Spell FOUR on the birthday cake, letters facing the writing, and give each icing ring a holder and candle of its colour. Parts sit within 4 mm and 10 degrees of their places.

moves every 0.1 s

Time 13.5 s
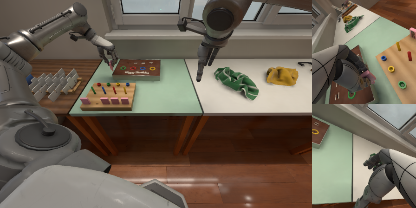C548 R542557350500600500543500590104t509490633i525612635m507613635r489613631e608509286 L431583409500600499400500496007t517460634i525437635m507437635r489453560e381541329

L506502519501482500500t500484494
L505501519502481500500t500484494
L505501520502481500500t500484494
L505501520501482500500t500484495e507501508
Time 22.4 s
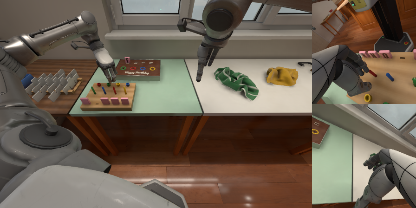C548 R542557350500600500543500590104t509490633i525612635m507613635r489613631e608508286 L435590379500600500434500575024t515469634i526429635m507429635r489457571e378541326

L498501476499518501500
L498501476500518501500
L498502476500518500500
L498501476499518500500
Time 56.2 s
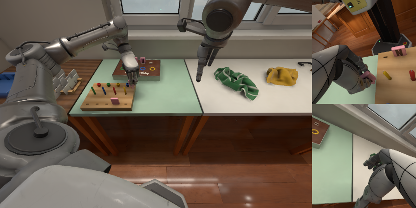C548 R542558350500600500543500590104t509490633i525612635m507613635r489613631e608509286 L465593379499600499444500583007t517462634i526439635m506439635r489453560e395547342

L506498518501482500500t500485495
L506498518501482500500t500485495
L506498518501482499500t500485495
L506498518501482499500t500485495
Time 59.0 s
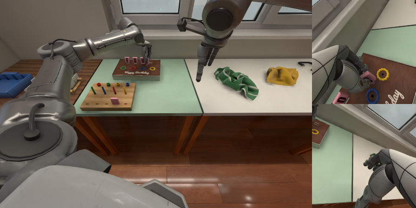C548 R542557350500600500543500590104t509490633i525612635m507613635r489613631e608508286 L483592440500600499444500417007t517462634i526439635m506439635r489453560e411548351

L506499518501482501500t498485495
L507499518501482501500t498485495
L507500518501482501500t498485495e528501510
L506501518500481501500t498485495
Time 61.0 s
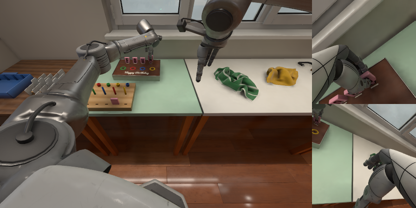C548 R541558350500600500543500590104t509490633i525612635m507613635r489613631e608509286 L488597459500600500497500400007t516462634i525439635m507439635r489453560e437551358

L500504498t497485495
L501504498t497485495
L500504498t497485495
L500504498t497485495
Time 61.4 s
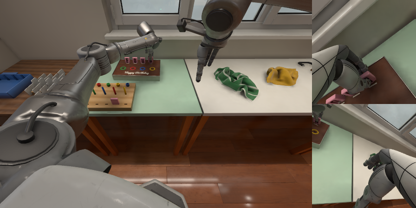C548 R541558349500600500543500590104t509490633i525612635m507613635r489613631e608509286 L488599459500600500497500400007t516462634i525439635m507439635r489453560e437553358

L500504498t497485495
L500503498t497485495
Lt497485495
Lt497485495
Lt497485495
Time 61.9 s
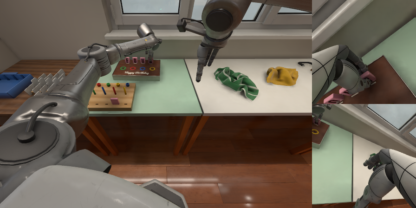C548 R541558349500600500543500590104t509490633i525612635m507613635r489613631e608509286 L488601459500600500497500400007t516462634i525439635m507439635r489453560e437554358

Lt497485495
Lt497485495
Lt498489496i499507497m500505498
L500499498t499496499i500502499m500502499
Lt500501500i500499500m500499500
hold
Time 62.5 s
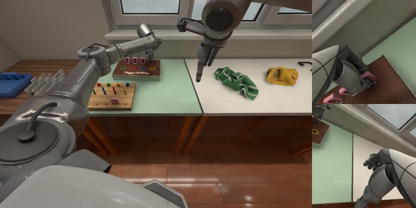C548 R541558349500600500543500590104t509490633i525612635m507613635r489613631e608509286 L488601459500600500497500400009t516464634i526438635m507438635r489453560e437554358

L501499498i500499500m500499500
Lt500501500i500499500m500499500
Lt500503500i500497500m500497500
Lt499504500i500496500m500497500
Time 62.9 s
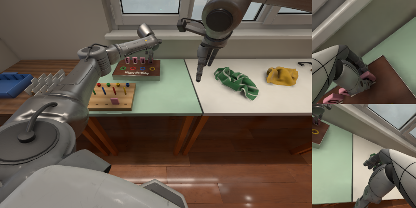C548 R541558349500600500543500590104t509490633i525612635m507613635r489613631e608509286 L488601459500600500497500400013t516465634i525437635m507436635r489453560e437554358

Lt500502500i500495500m500496500r500502503
L500495499t500501500m500497500r500503507
L500486499t499504500i500495500m500494500r500503507
L497476496500501500500t499505500i500494500m500494500r500501506
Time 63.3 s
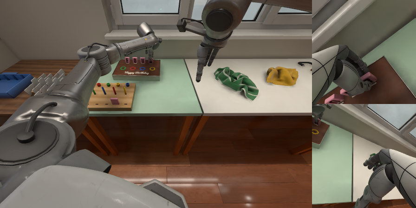C548 R541558349500600500543500590104t509490633i525612635m507613635r489613631e608508286 L488600459500600500497500400020t516468634i525432635m507432635r489456565e437553358

L492468489500504500500r500500504e486484499
L484467481500506500500r500500503e471484495
L474476472500508500500e455487490
L467489465500510500500
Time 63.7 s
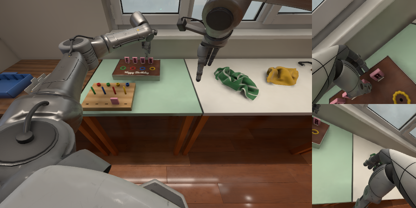C548 R541557349500600500543500590104t509490633i525612635m507613635r489613631e608508286 L481587451500600501489501401030t515472634i526426635m507427635r489456571e423546355

L464499462499511500500
L465504462499512499500
L465505461499511499500
L465505461499511500500
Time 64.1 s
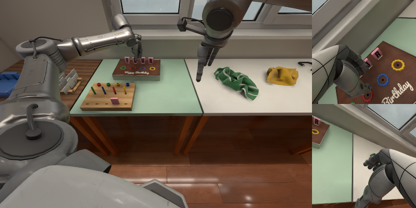C548 R542557350500600500543500590104t509490633i525612635m507613635r489613631e608508286 L466588435500600501473501404030t515473634i526426635m507427635r489456571e398543344

L464506461499511500500
L464506462499511500500
L465506462499511500500
L465506461499511500500
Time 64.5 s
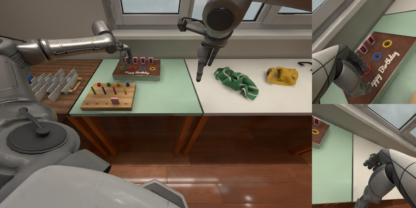C548 R542557350500600500543500590104t509490633i525612635m507613635r489613631e608509286 L451591419500600501457501410030t515473634i526426635m507427635r489456571e380537329

L464506461498511500500
L464506462499511500500
L466506464499511499500
L468506466499511499500
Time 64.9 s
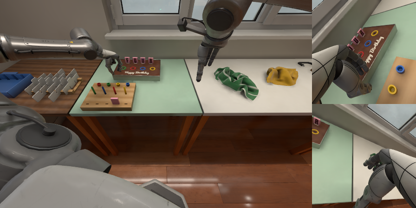C548 R542557350500600500543500590104t509490633i525612635m507613635r489613631e608509286 L435594403500600501442501418030t515473634i526426635m507427635r489456571e370524312

L473506471499510500500
L478506477499510500500
L485506484499509500500
L491505489500506500500
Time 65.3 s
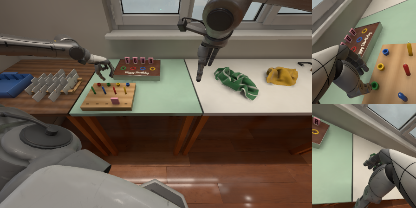C548 R542557350500600500543500590104t509490633i525612635m507613635r489613631e608509286 L426597393500600501431501428030t515473634i526426635m507427635r489456571e368516303

hold
hold
hold
L500505498499500501500
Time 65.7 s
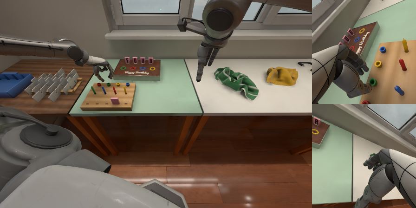C548 R542557350500600500543500590104t509490633i525612635m507613635r489613631e608509286 L425598392501600501429501429030t515473634i526426635m507427635r489456571e368515302

L500512497
L500516498
L501516498t500499500i500502500m500501500
L500513498t501495500i500505500m500505500
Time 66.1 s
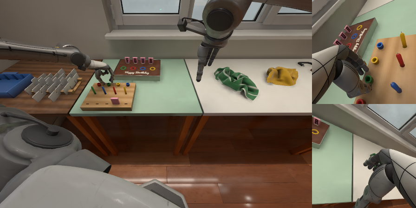C548 R542557350500600500543500590104t509490633i525612635m507613635r489613631e608509286 L425604392500600500429499429030t515472634i526427635m507427635r489456571e368517304

L501508499t501492500i500508500m500508500
L501503499t502490500i500507500m500510500
Lt500497500i500505500m500505500
Lt500500499i500501500m500501500
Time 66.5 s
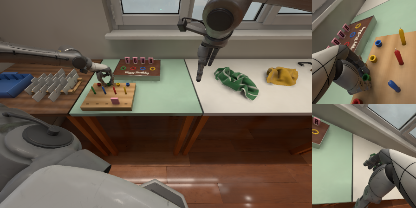C548 R542557350500600500543500590104t509490633i525612635m507613635r489613631e608509286 L425607392500600500429500429017t516467635i526434636m507434636r489456571e368518305

Lt500495498i499502499m499503498r500500499
Lt501489497i499504498m499505497r500500497
Lt501486496i499505498m499506497
L500497499t501487497m500505498r500500497
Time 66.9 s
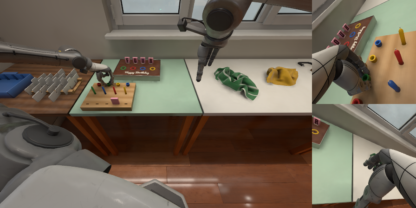C548 R542557350500600500543500590104t509490633i525612635m507613635r489613631e608509286 L425607392500600500429500429015t516466634i525435635m506435635r489456568e368519305

L500489499t501488497r500500497
L500480500t500492498i500503499m500504498r500500497
L503476509t500493498r500500497
L508477521499500500500t500493498r500499497
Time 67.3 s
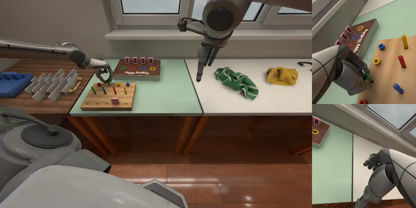C548 R542557350500600500543500590104t509490633i525612635m507613635r489613631e608509286 L425600394500600500429500429015t516466634i526434635m507434635r489456565e369517304

L511484535t500492498i499504499r500499497
L514491546t500492498m500504499r500499497e513531538
L515495549501501500500t500491498r500499498e519531542
L516496549t500490497m500505498e524530542
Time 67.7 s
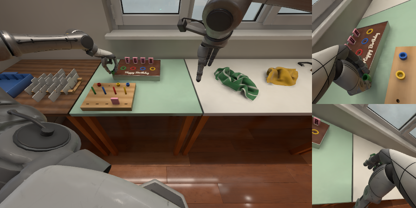C548 R542558350500600500543500590104t509490633i525612635m507613635r489613631e608509286 L430596412500600498429499430016t516466634i525435635m507434635r489455561e374529318

L515497547501501500500t500489497i499505499m500506498r499498499e528530541
L514497546502502500500t500489496i499506498e532527540
L513499540t500489497e532522535
L511501532t500489497m499507497e529516527
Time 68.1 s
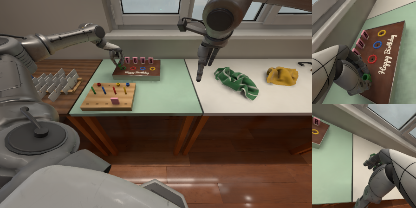C548 R542557350500600500543500590104t509490633i525612635m507613635r489613631e608509285 L436595432501600499427500432015t516466634i525435635m507434635r488453560e386540334

L507503522501500501500t500489497
L504505513t500488497
L501503505t500488497m500506498
Lt500490497i499504499m500505498
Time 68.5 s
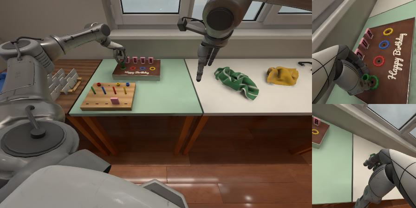C548 R542557350500600500543500590104t509490633i525612635m507613635r489613631e608508285 L438597439500600499427499432015t516466634i525435635m506435635r488453560e393543340

Lt499492498i500503499m500504498
Lt499492498
Lt499492498
L500501499501500500500t499492498
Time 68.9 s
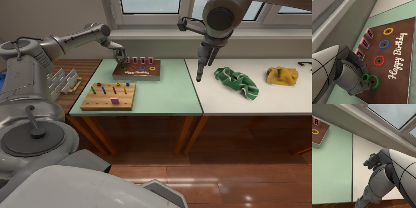C548 R542557350500600500543500590104t509490633i525612635m507613635r489613631e608508286 L438597439500600499427499432015t516466634i526435635m506434635r488453560e393543340

L500502498t499492498
L500503498t499492498
L500503498t499492498
L501504499t499492498m500504499
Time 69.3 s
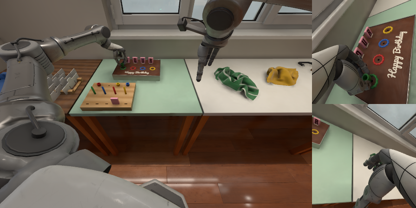C548 R542557350500600500543500590104t509490633i525612635m507613635r489613631e608508286 L438599439500600500427500432015t516466634i526435635m506434635r488453560e392543340

L501504499t499492498
L501504498t499492497
L500504498t499492497i499503499
L500504498t499492498
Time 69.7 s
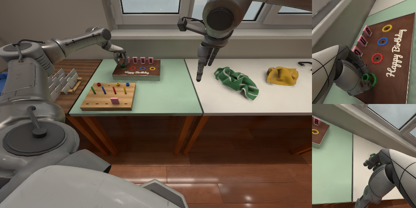C548 R542557350500600500543500590104t509490633i525612635m507613635r489613631e608508286 L438601439500600500427500432015t516466634i526435635m507434635r488453560e392545340

L501504499t499492498
L501504499t499492498
Lt499492498
Lt499492498
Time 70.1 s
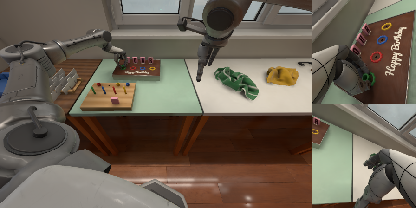C548 R542557350500600500543500590104t509490633i525612635m507613635r489613631e608508285 L438604439500600500427500432016t516466634i526435635m507434635r488453560e392545340

Lt499492498
Lt499492498
L500499498t499494498m500504498
Lt500498500i500501500m500501500
Lt500501500i500499500m500499500
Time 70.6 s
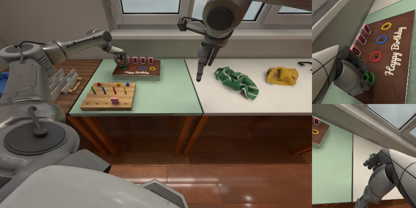C548 R542557350500600500543500590104t509490633i525612635m507613635r489613631e608508286 L438604439500600500427500432017t516467634i526434635m507434636r488453560e392545340

L501499499
Li500499500m500499500
Lt500501500i500499500m500499500
Lt500503500i500497500m500497500
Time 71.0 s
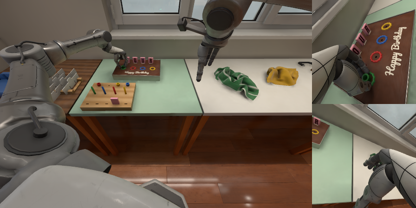C548 R542557350500600500543500590104t509490633i525612635m507613635r489613631e608508286 L438604439500600500427500432019t516468634i526433635m507432636r488453560e392546340

Lm500497500
L500496498m500497500r500501503
L499487497t500503500i500496500m500496500r501503506
L496479492t500502500i500496500r501503507
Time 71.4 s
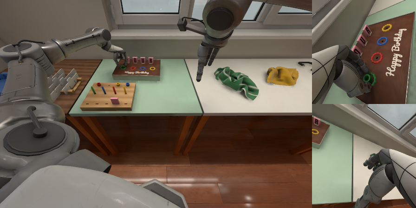C548 R542557350500600500543500590104t509490633i525612635m507613635r489613631e608508285 L438601439500600500427500432027t515471634i526429635m507428636r489455565e392545339

L488480478r500502507
L480485464
L475490457r500500503
L473494454500499500500
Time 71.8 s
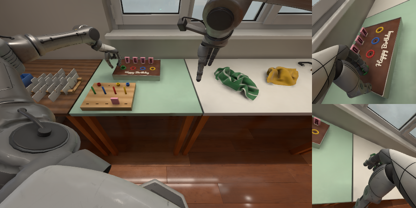C548 R542557350500600500543500590104t509490633i525612635m507613635r489613631e608508286 L429595424500600501427500431029t515472634i526427635m507427636r489456570e380537328

L473498453
L473499452499499500500
L473500453
L475500456499499499500
